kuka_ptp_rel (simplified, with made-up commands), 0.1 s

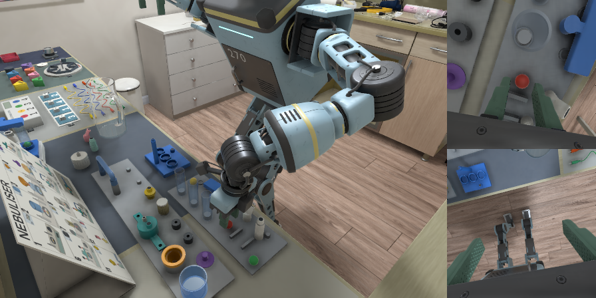R joints 150 33 -77 103 -56 111 -100, 396 -136 434, 0 0 -100, 0 -100 0, 110. L joints 122 62 -112 90 98 -66 -54, 523 396 46, 1 -13 -99, -98 -18 2, 31. Torso joints 373. Base. Camera 835 755 613, -51 -62 -60, -78 63 0

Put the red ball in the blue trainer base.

L: PTP_REL {A1 -0.80, A2 -0.30, A3 -0.02, A4 -0.57, A5 -0.12, A6 0.69, A7 -0.27}
